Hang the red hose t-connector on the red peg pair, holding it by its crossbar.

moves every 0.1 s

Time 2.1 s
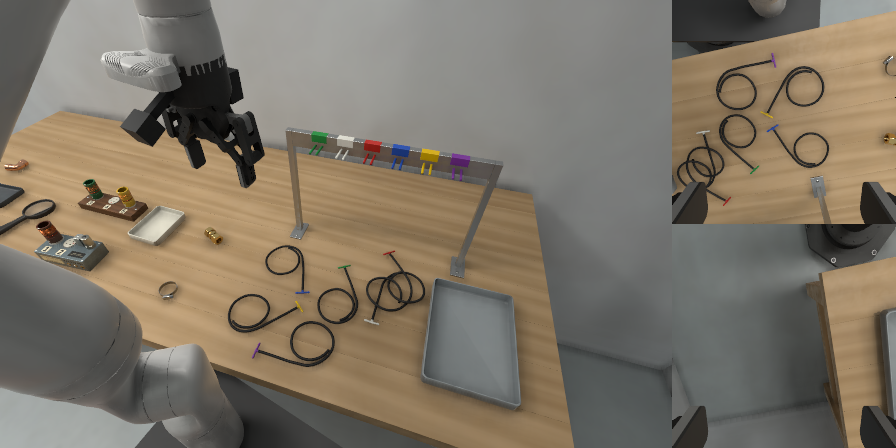C544 R626597283500600500413500549085e559523243 L461569348500600500413500549085e446517276

L500500500500500500461
L503503501500502500500
L507508502499506501500
L511514504498510501500
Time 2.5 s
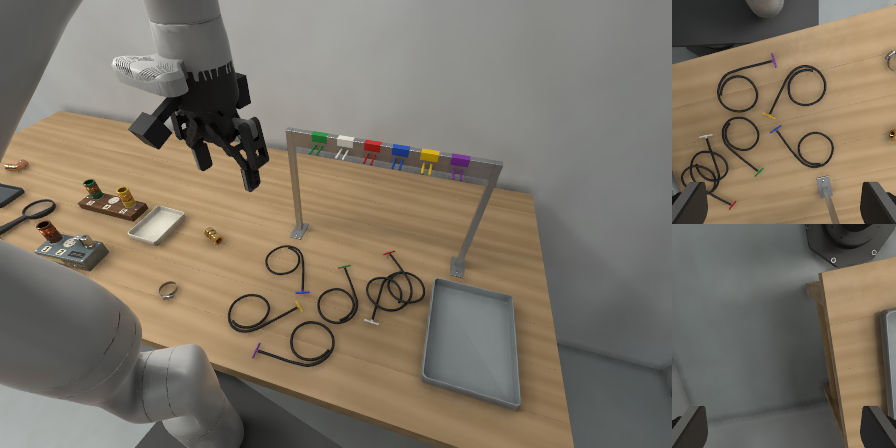C544 R626597283500600500413500549085e559523243 L463571348499600499416500555084e446517277

L515518505497512502500
L518521506497514502500
L520524507498517502500
L521526508498518503500
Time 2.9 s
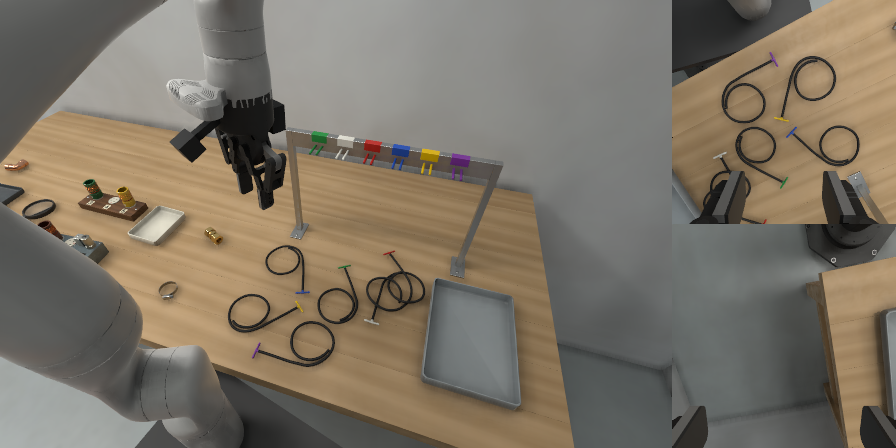C544 R626597283500600500413500549085e559523243 L470580351496600495429500570046e443516284

L522526508497518503500
L521525508498518503500
L521525507498517503500
L521525507499517504500
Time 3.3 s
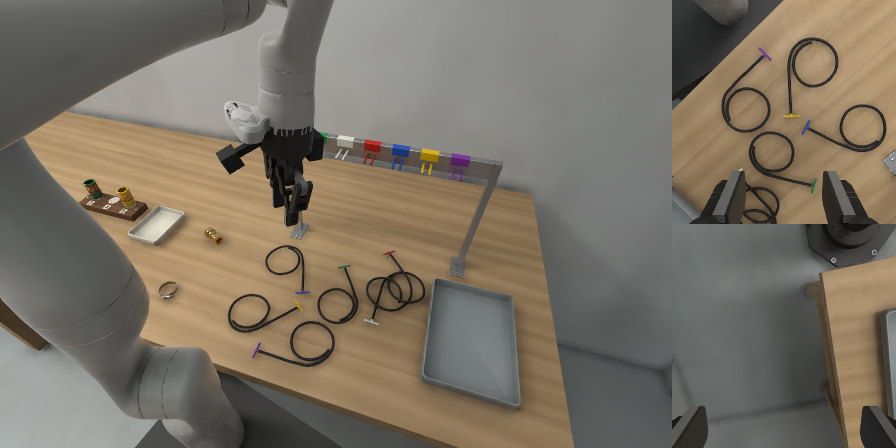C544 R626597283500600500413500549085e559523243 L481593355488599493453501589046e441515297

L521526508499518504500
L522525507499518503500
L521526508499518503500
L521526508500518504500
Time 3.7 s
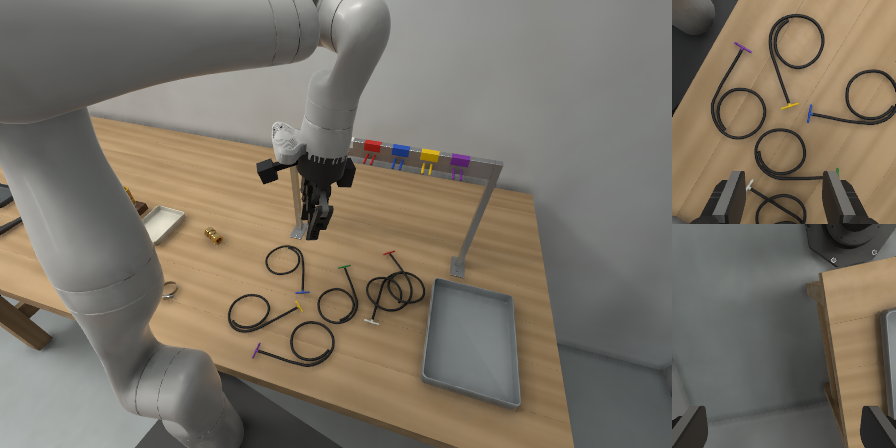C544 R626597283500600500413500549085e559523243 L490605358480598495480501598046e444517312

L522525508500518504500
L522525508500518504500
L521525508501518504500
L521525508501518504500e517510529
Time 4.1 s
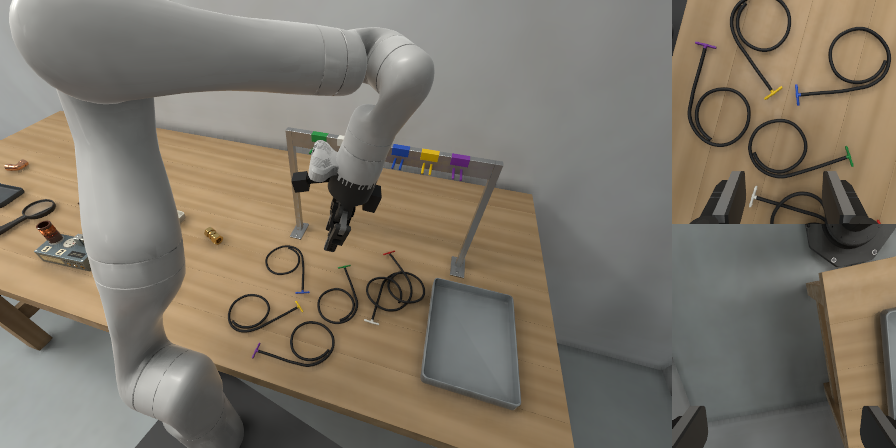C544 R626597283500600500413500549085e559523243 L500616362473596502508500600046e451520327

L521525508501517504500e519512528
L521526509501517504500e521512525
L522526508502518503500e522512521
L521526508502518503500
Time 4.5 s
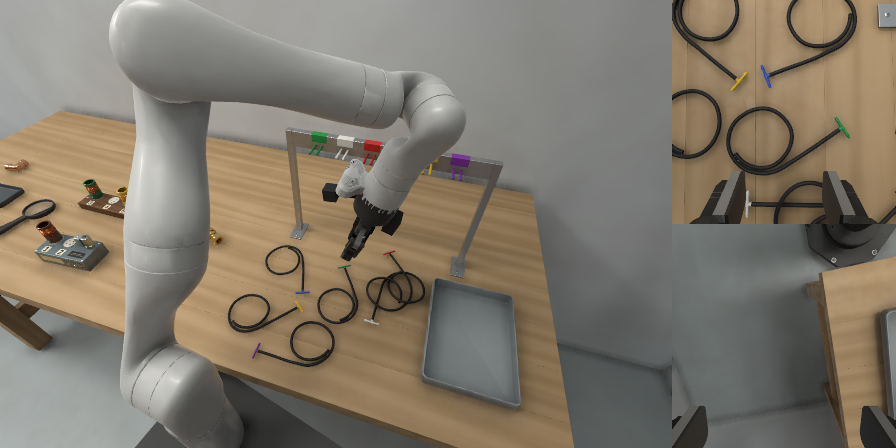C544 R626597283500600500413500549085e559523243 L509628366469594511534501594046e461526339

L521525508502518504500
L522525509503518504500
L522525510503518503500
L521524511503518503500
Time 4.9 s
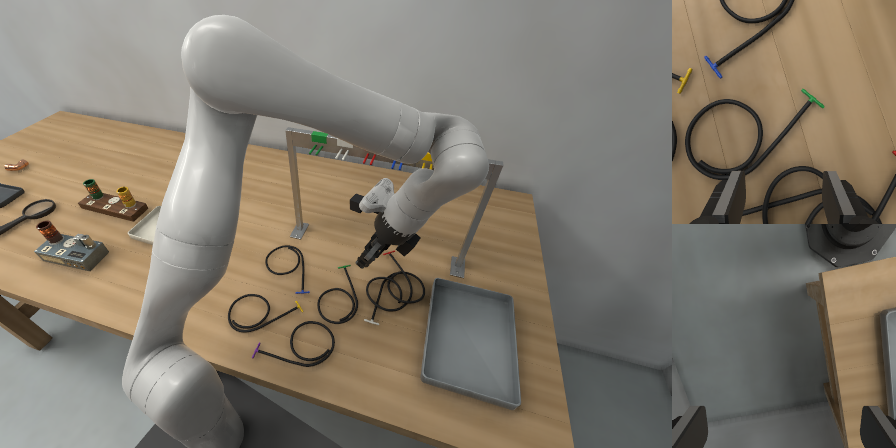C544 R626597283500600500413500549085e559523243 L519639370468592523559501581046e472533346

L520524514504518503500e520514512
L520523515504518502500
L520523516504518502500
L520521519504518502500
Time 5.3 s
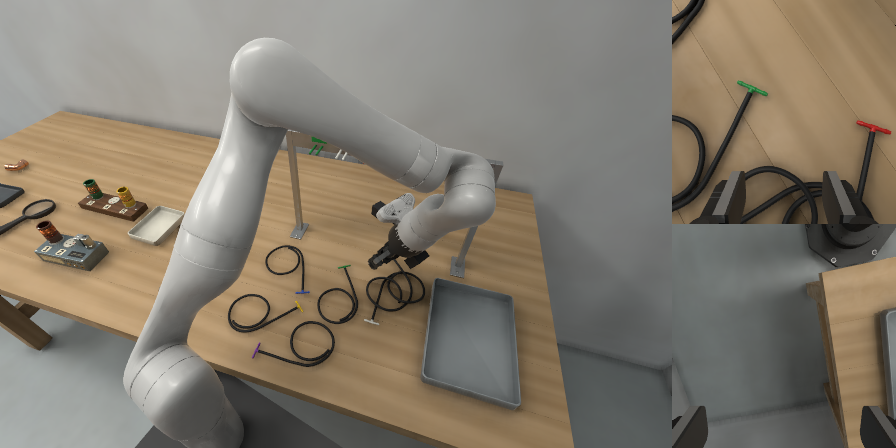C544 R626597283500600500413500549085e559523243 L528650377472589535579501561046e481539351

L518520522504518502500
L515516523504516501500
L512511521504514501500e503508509
L508506517503510501500e500505507
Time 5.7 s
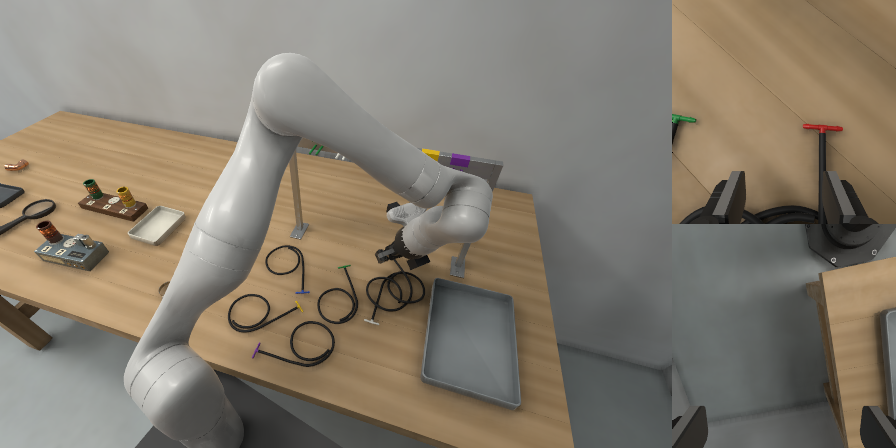C544 R626597283500600500413500549085e559523243 L535656386479586546591501541046e486544355

L504504513502507500500
L501502509502504500500
hold
L500499501500501499500
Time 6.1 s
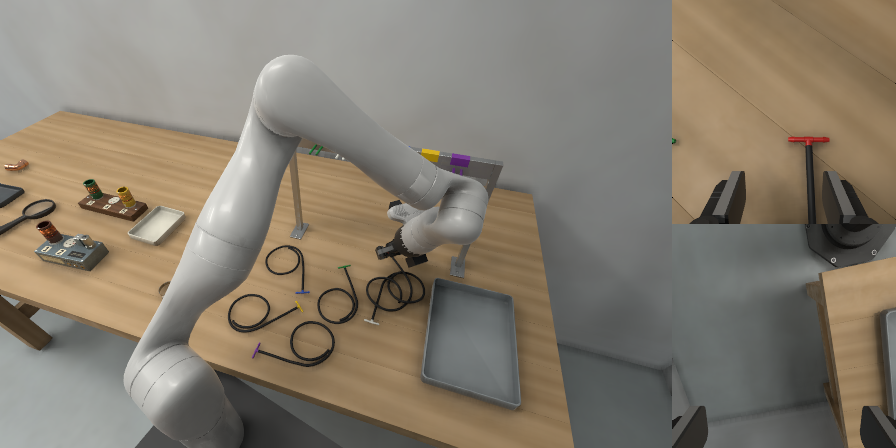C544 R626597283500600500413500549085e559523243 L536657389481586548593501537046e486545356

hold
hold
L501502504
L502505512
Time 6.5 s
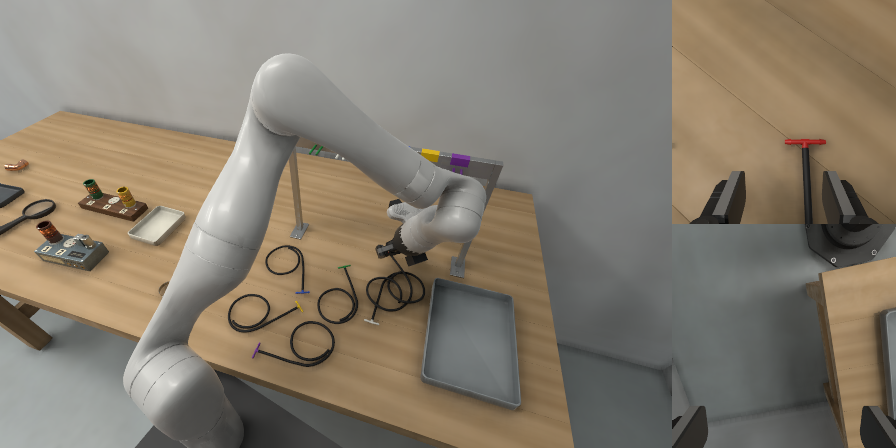C544 R626597283500600500413500549085e559523243 L536658390482586548593500536046e485545356

L502509518
L503510520
L504511517
L501513513
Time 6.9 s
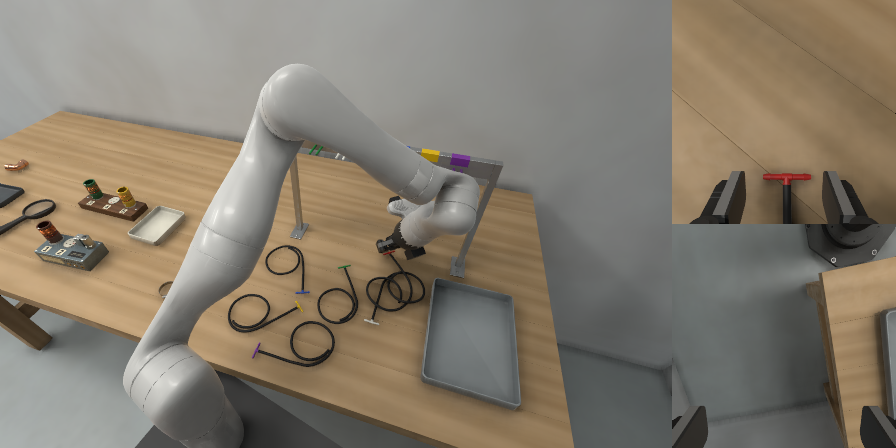C544 R626597283500600500413500549085e559523243 L537662397481586548593500536046e487549360

L499513508
L499511504e501507507
L500508503
L499506502
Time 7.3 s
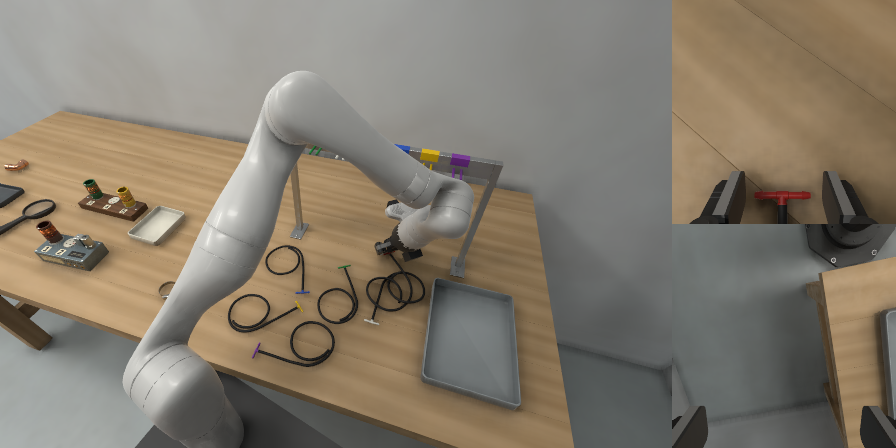C544 R626597283500600500413500549085e559523243 L537667400481586548593500536046e488552363

L499503500
L500501500
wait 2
L500500500500500500480
hold
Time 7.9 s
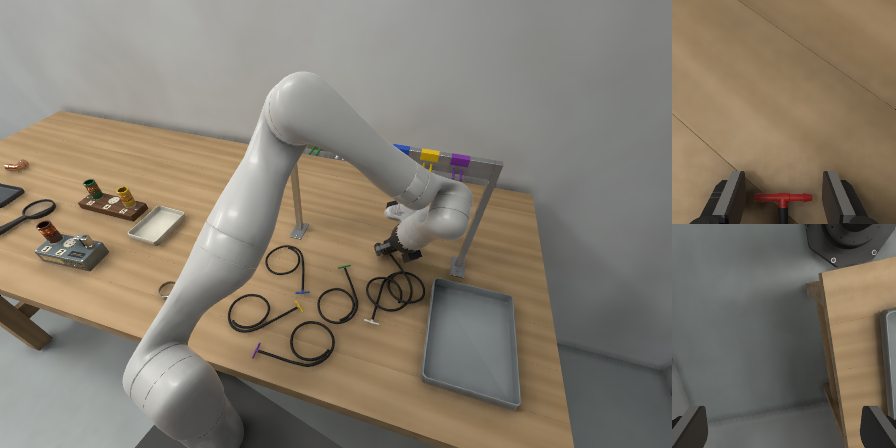C544 R626597283500600500413500549085e559523243 L537668400482586548593500536046e488553363

hold
hold
hold
hold
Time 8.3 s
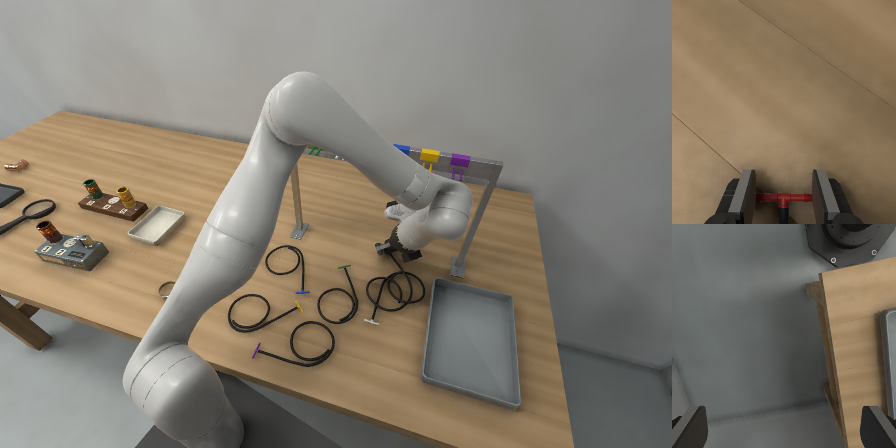C544 R626597283500600500413500549085e559523243 L537668400482586548593500536034e488553363

hold
L500500500500500500490
hold
hold
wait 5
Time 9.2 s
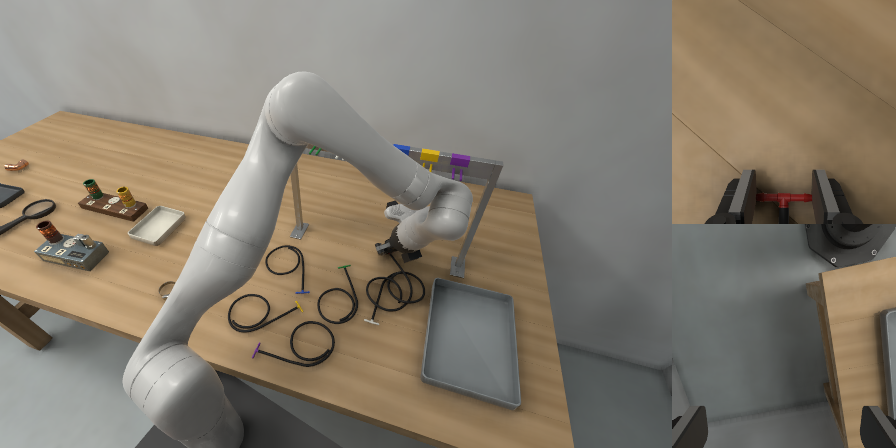C544 R626597283500600500413500549085e559523243 L537668400482586548593500536034e488553363

L501496499
L503490496
L507484490502501499500
L511481482504500499500
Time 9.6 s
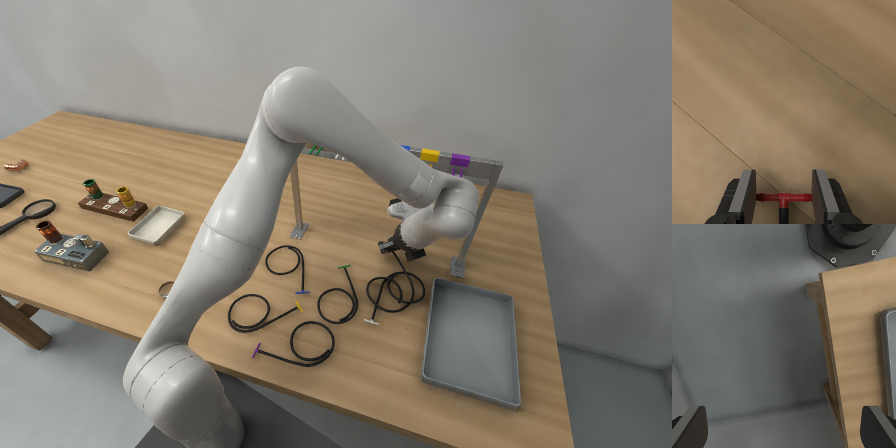C544 R626597283500600500413500549085e559523243 L539663397483585550593498536034e488550361

L516478474508500498500
L521474467512500497500e520488469
L524472464514500497500e524490466
L525470465515500497500e525493464
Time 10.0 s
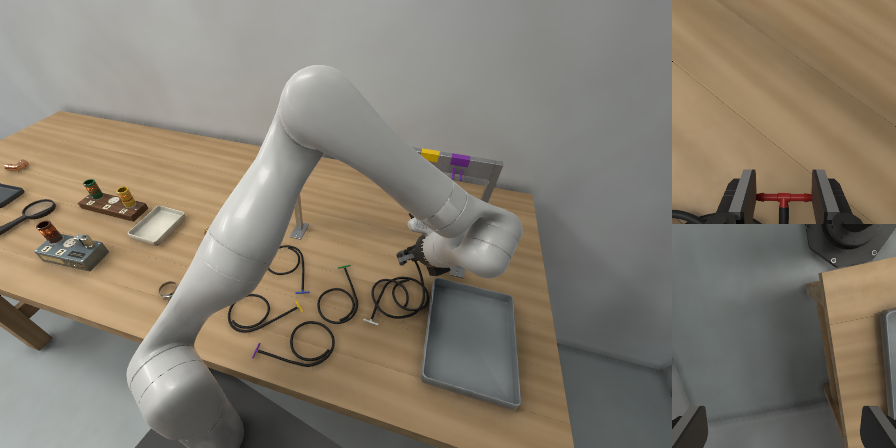C544 R626597283500600500413500549085e559523243 L548651382487576564593487534034e495545348

L526467468513500497500
L527465472511500497500
L528462475509500497500
L528461478509500498500
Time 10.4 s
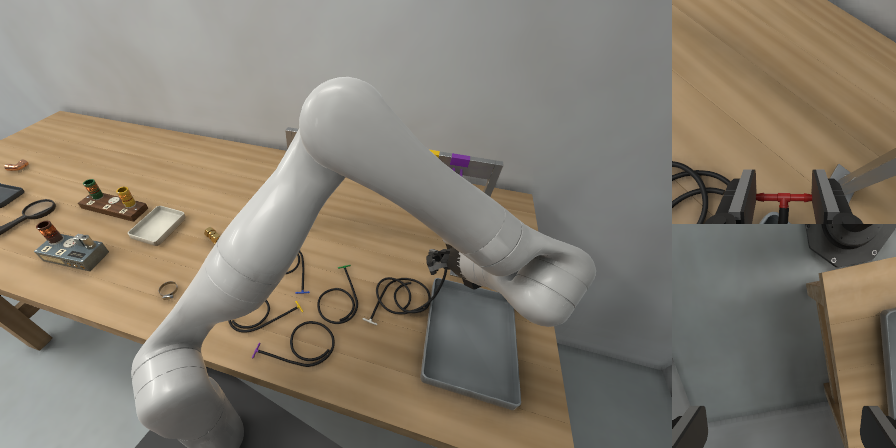C544 R626597283500600500413500549085e559523243 L560634370491565575592477531034e503543333

L525459480509500498500e514501477
L522458481509500498500
L514455485509502498500
L502452490508504500500
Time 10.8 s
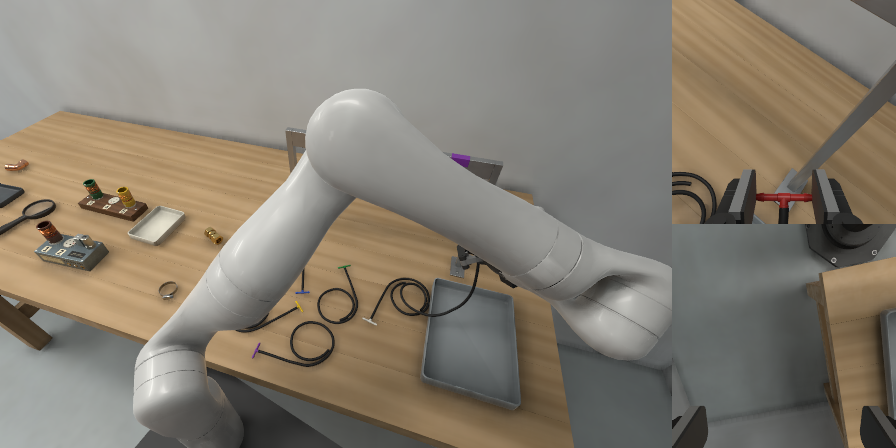C544 R626597283500600500413500549085e559523243 L568615363494555583592471526034e506541323

L488451495508506501500
L478454499508507502500e465474492
L470457503507507503500e459474495
L466459506507506503500
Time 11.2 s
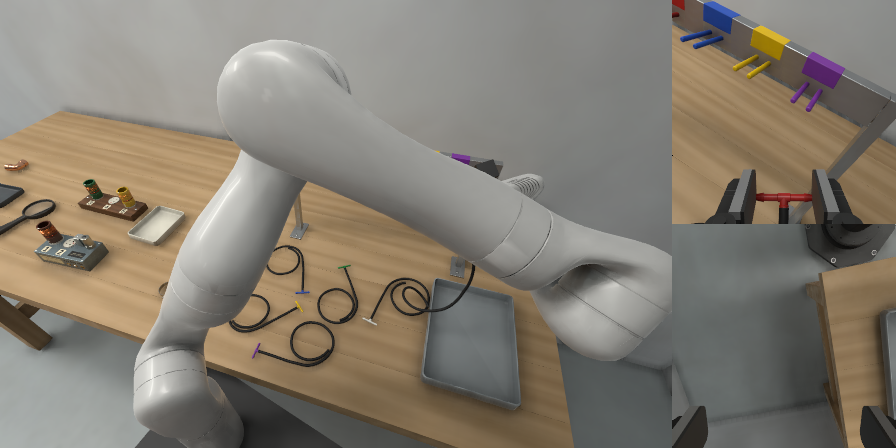C544 R626597283500600500413500549085e559523243 L557594363501544590595472513034e492530318

L464465509507507503500
L460474514508508505500
L457485521508509506500
L457496524509511507500
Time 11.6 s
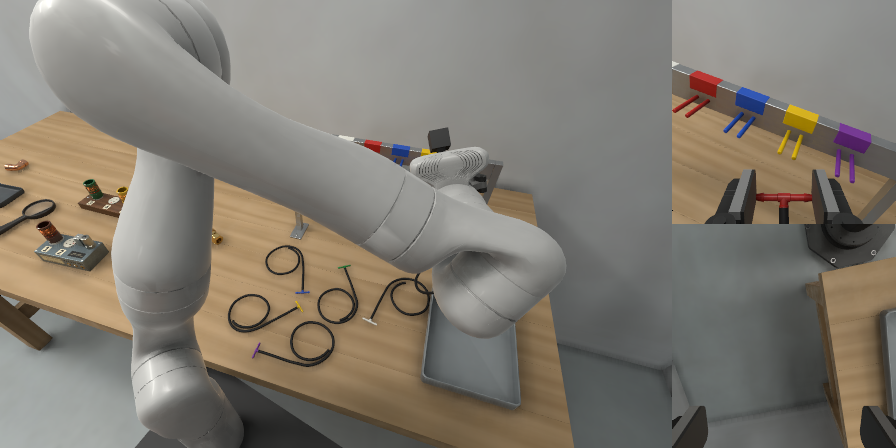C544 R626597283500600500413500549085e559523243 L539584370510533594598479497034e468520313

L457506527509512508500
L459511527509512508500
L463512524508511508500
L468511521507510508500
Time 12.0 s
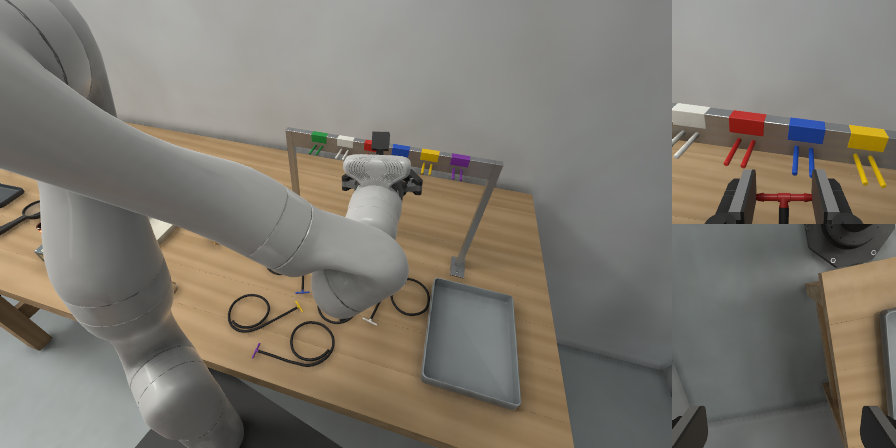C544 R626597283500600500413500549085e559523243 L522589381523522595597493478034e449516304

L474509517505508506500
L481508513503505504500
L488505508502503502500
L494502504501501501500
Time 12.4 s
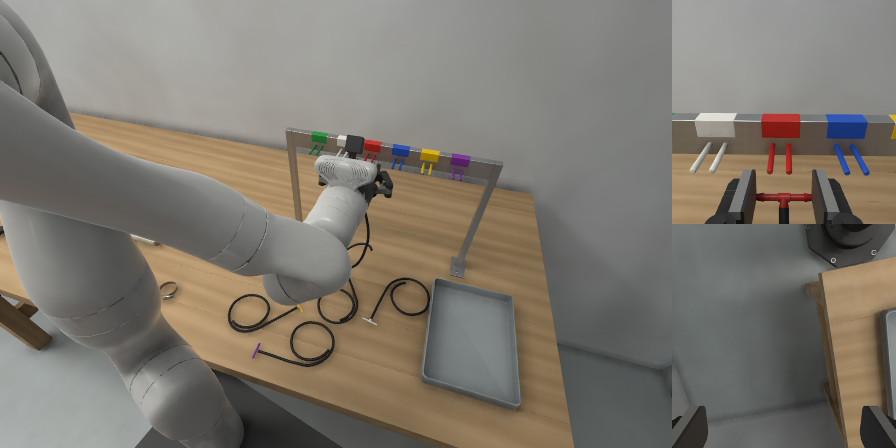C544 R626597283500600500413500549085e559523243 L514592386529519594596500471034e444515299

hold
hold
hold
hold
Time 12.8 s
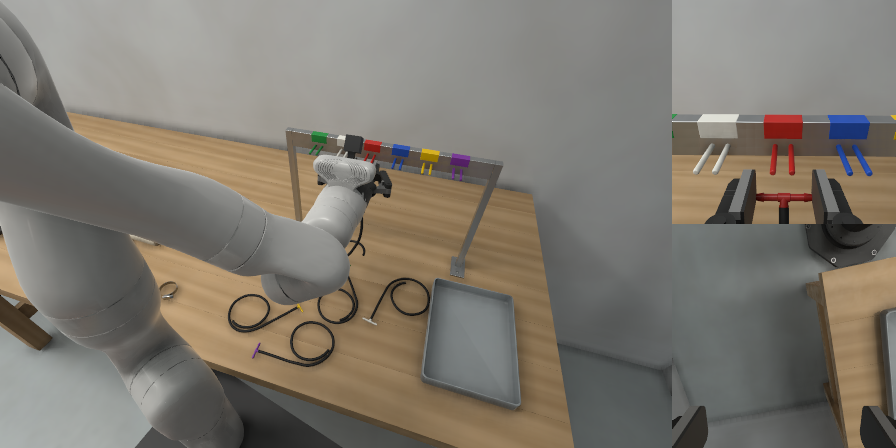C544 R626597283500600500413500549085e559523243 L514592387528519594596500471034e444515299

hold
hold
hold
hold
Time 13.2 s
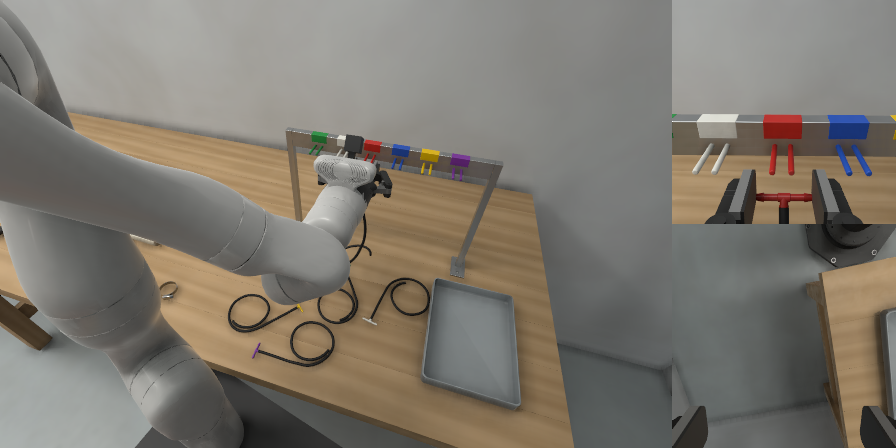C544 R626597283500600500413500549085e559523243 L514592387528519594596500471034e444515299

hold
hold
hold
hold
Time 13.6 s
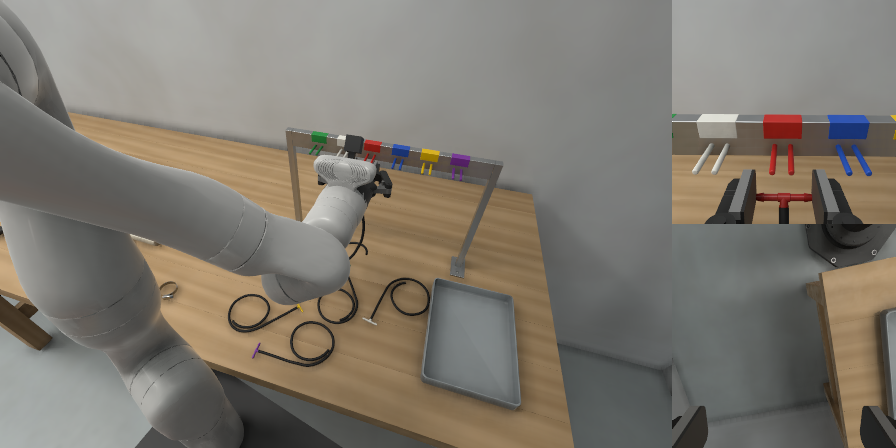C544 R626597283500600500413500549085e559523243 L514592387528519594596500471034e444515299

hold
hold
hold
hold
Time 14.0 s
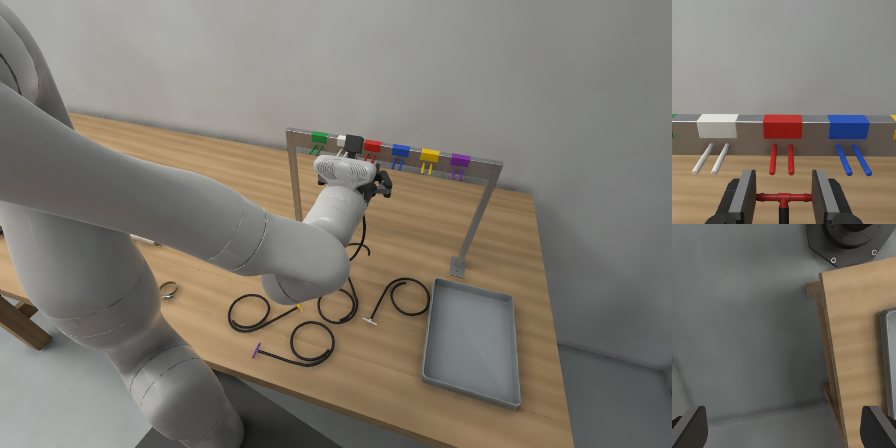C544 R626597283500600500413500549085e559523243 L514592387528519594596500471034e444515299

hold
hold
hold
hold
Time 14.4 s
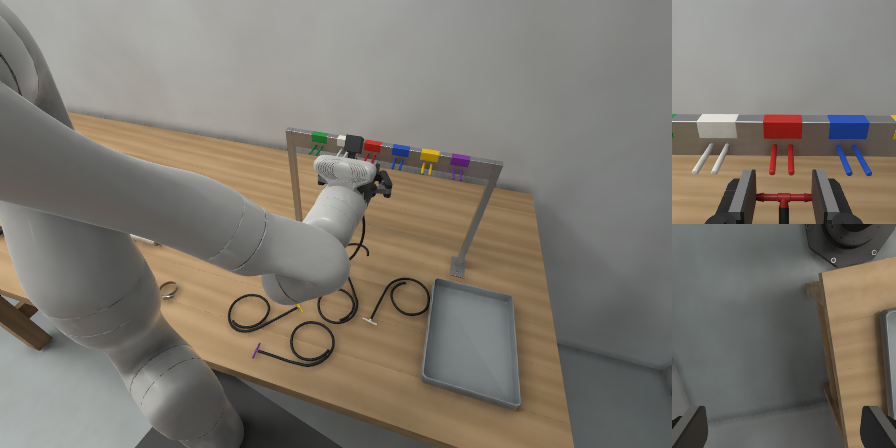C544 R626597283500600500413500549085e559523243 L514592387528519594596500471034e444515299

hold
hold
hold
hold
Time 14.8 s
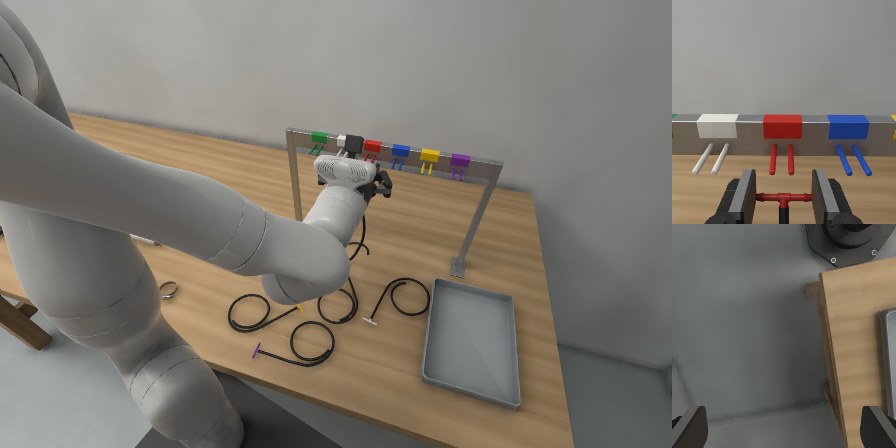C544 R626597283500600500413500549085e559523243 L514592387528519594596500471034e444515299

hold
hold
hold
hold
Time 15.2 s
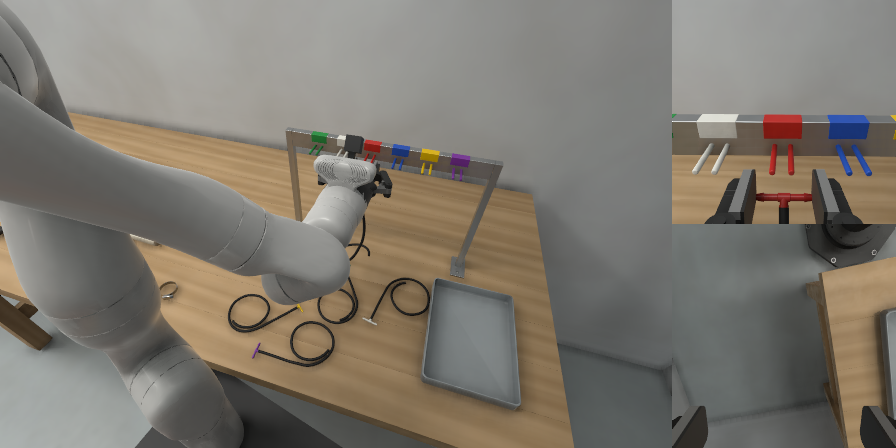C544 R626597283500600500413500549085e559523243 L514592387528519594596500471034e444515299

hold
hold
hold
L501501504502500500500
L501501508504501499500
